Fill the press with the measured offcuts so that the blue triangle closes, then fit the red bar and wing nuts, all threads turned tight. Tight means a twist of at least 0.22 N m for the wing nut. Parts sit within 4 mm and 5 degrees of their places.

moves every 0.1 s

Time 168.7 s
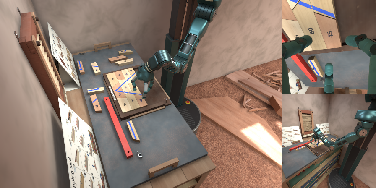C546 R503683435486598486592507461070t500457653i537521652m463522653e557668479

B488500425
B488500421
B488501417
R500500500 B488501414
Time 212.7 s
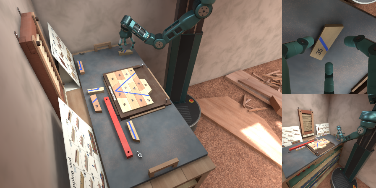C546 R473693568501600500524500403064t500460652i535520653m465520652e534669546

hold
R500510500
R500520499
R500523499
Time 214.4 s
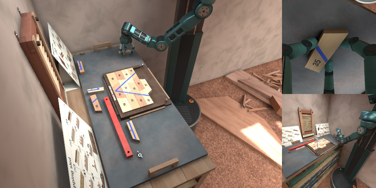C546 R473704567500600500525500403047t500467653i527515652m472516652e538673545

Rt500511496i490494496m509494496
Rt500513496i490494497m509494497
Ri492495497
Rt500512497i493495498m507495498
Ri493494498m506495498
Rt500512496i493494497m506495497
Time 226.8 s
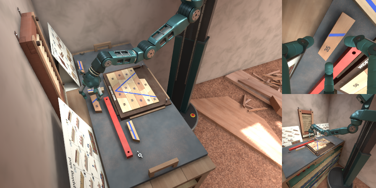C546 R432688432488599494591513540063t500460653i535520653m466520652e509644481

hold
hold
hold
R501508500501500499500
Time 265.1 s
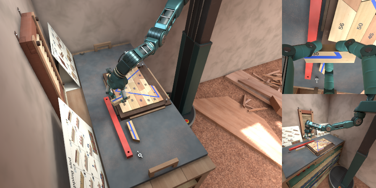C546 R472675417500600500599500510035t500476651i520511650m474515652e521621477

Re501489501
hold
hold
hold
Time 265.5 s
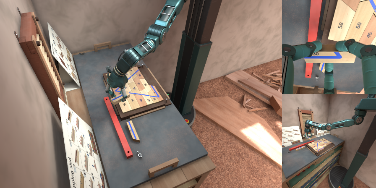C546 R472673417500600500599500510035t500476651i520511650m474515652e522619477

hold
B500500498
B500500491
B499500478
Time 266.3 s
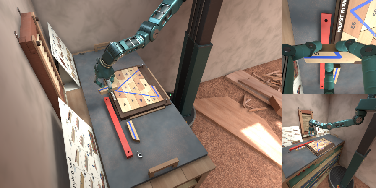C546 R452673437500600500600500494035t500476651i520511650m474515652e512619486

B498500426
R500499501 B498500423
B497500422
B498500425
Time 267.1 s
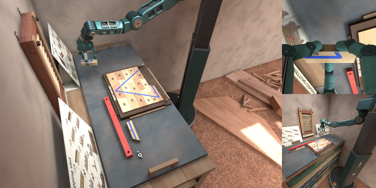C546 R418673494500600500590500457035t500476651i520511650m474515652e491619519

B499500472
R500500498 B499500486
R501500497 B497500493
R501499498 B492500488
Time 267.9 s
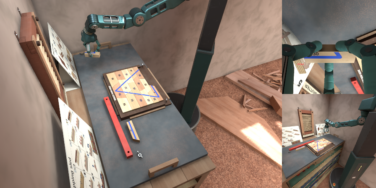C546 R421673520500600500581500441035t500476651i520511650m474515652e496618530

B458503431
B455503424
B452504422
B451504421
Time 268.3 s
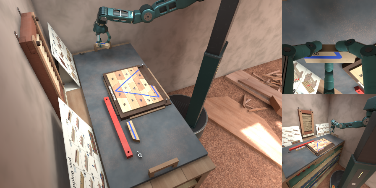C546 R436673551500600500566500425035t500476651i520511650m474515652e511619543

B452504422
R501499500 B454503427
B457503432
B462503439
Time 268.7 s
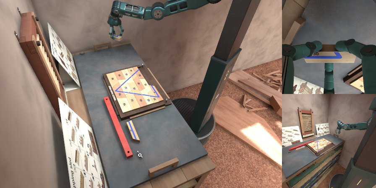C546 R457672575500600500548500413035t500476651i520511650m474515652e528619553

R498500499 B468502448
B475501460
R498501499 B482501472
B490501484
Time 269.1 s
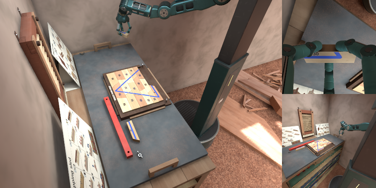C546 R469672586500600500538500408035t500476651i520511650m474515652e539619556

R498501499 B494501498
B489501515
B477500534
R502499496 B464499553
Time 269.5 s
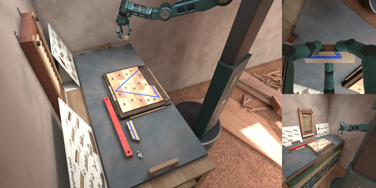C546 R468674578500600499542499409035t500476651i520511650m474515652e542618549

R504496492 B456498565
B453498568
R502497498 B456498564
B463498555
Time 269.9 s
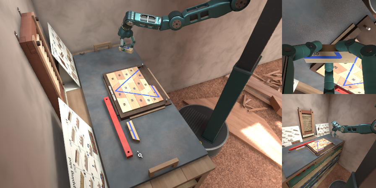C546 R476672531500600500557500418035t500476651i520511650m474515652e551618519

B475499540
B489499519
R497502504
R497502504
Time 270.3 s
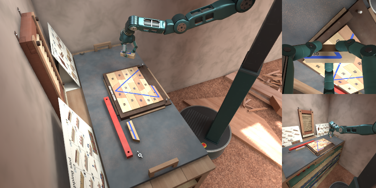C546 R479672516500600500563500423035t500476651i520511650m474515652e556618508

hold
hold
hold
hold
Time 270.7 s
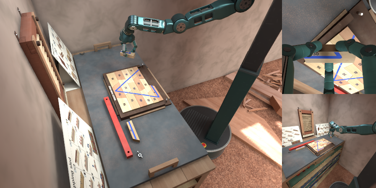C546 R479672517500600500563500422035t500476651i520511650m474515652e556618509

R500500500
hold
hold
hold
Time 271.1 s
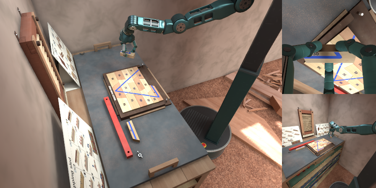C546 R479673517500600500563500422035t500476651i520511650m474515652e556619509

R505504496495510500500
R509510492490522501500
R511516490486533500500
R512518490485539500500
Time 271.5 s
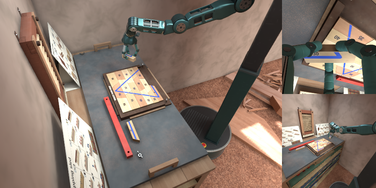C546 R483677513497599485533487406035t500476651i520511650m474515652e556619509

R511516491486543499500
R510516493487545499500
R507511495489546500500
R506511498491546500500
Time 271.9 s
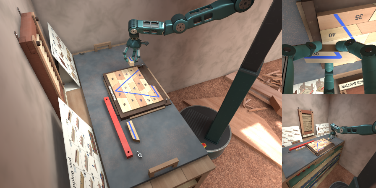C546 R486683510482595475470470409035t500476651i520511650m474515652e557620511

R503508500493546500500
R501506501494547500500
R499503502494547500500
R499501504495547501500
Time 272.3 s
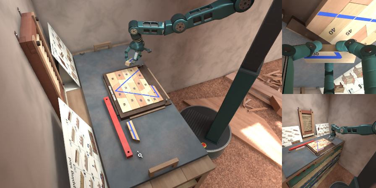C546 R486686510469593482425464444035t500476651i520511650m474515652e557620513

R498499505495547501500
R499499504495546501500
R500498504495547501500
R502500504494547500500
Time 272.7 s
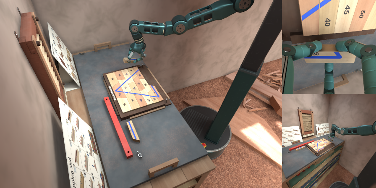C546 R485685512461592500408461506035t500476651i520511650m474515652e558623514

R505500504493547499500
R509502503493546498500
R514504501492546496500
R518506499490546495500
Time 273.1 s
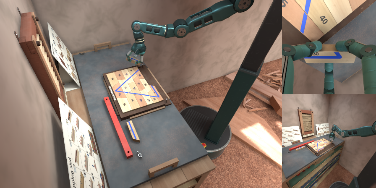C546 R490687513471594516438469572035t500476651i520511650m474515652e561629516

R522509496489545493500
R525510493488544491500
R528511490487542489500
R529511488487538488500
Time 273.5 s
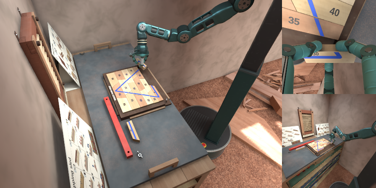C546 R501691510493599510490490599035t500477651i520511650m474515652e568640518

R524509489490529490500
R517506492493519492500
R509503496496510496500
hold
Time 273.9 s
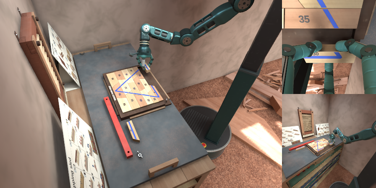C546 R507693506503600501514499599035t500477651i520511650m474515652e573646519

hold
hold
hold
R499501501501499499500
R499502502
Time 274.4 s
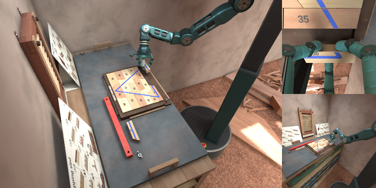C546 R507693507504600502513498599035t500477651i520511650m474515652e573646519

R499506501
R500511501
R500514500
R500514500
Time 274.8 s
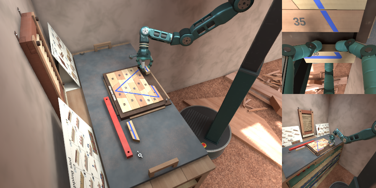C546 R507698507504600502513498599035t500477651i520511650m474515652e573646519

R500511500
R500507500
R500504500
R500502500
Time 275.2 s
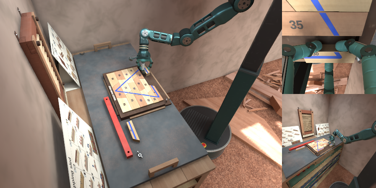C546 R507701507504600502513498599035t500477651i520511650m474515652e573646519

Rt500501500i497498499m510494497
Rt500495501i504502501m502499499
Rt500490502i509505502m497501500
Rt500490502i510506502m497502500
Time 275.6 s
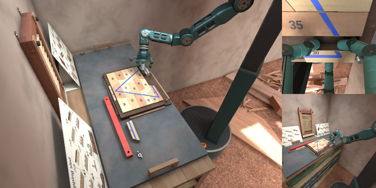C546 R507701507504600502513498599044t500470652i525514652m472516653e573646519

Rt500492501i509505502m497502500
Rt500497500i504502501m498501500
Rt500500499i501500500
R500499500t500501500
R500493500
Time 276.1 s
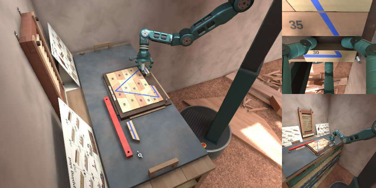C546 R507701507504600502513498599053t500466652i530517653m470517653e573646519

R500487500
R500485500
R501487501
R506492502
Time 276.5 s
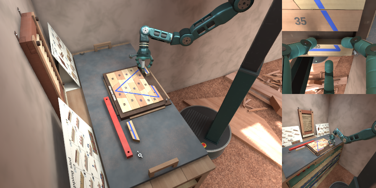C546 R507696507504600502513498599052t500466653i530517653m470517653e573646519

R513497505
R521500507499500501500
R525500509499500502500
R526500509499500502500
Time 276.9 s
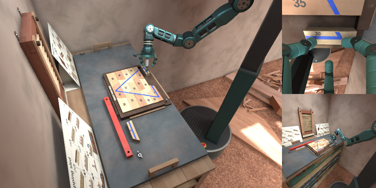C546 R514695509502600501513499599052t500466653i530517653m470517653e580653520

R523500508
R515505505500501501500
R507511502
R502514501500500500500
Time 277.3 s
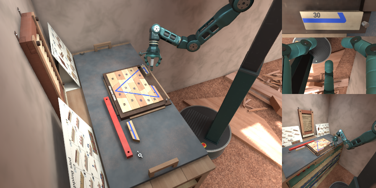C546 R521696511500600501514499599052t500466653i530517652m470517653e587658521

R500513500
R496509498
R491503496
R486500495
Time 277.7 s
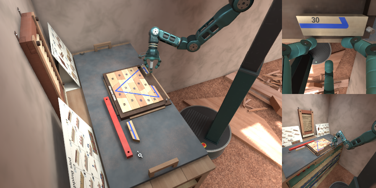C546 R520701511500600501514499599052t500466653i530517652m470517653e586657521

R484500494
R485500494
R487499495
R491500497
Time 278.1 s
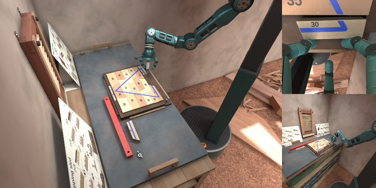C546 R513701509500600501514499599052t500466653i530517652m470517653e581653520

R495500499
R497500499
hold
hold
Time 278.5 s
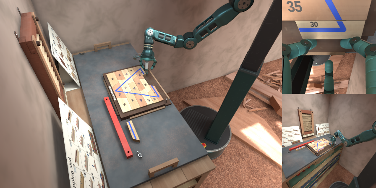C546 R512701508500600501514499599051t500466653i528516652m470517653e580652520

R503498501
R507496503
R508489503
R505481503t500497500i503502500m498501500
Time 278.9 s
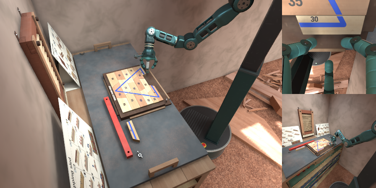C546 R514699509500600501514499599052t500466653i529517652m470517653e581654520

R500475506500504500500
R494474512500508500500i502501500
R484482524500517500500
R476491537500526500500
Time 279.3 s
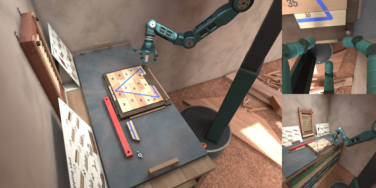C546 R512689514499600501526500597057t500463653i532518652m468518653e579651523

R472497545500532500500
R471497546500533501500
R474498542501529501500
R478498535501525501500
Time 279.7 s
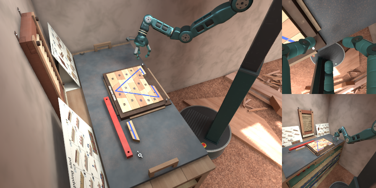C546 R500688533500600501566500575057t500463653i532518652m468518653e574646531

R484498525501518502500
R489499517501512502500
R495500508500506501500
hold
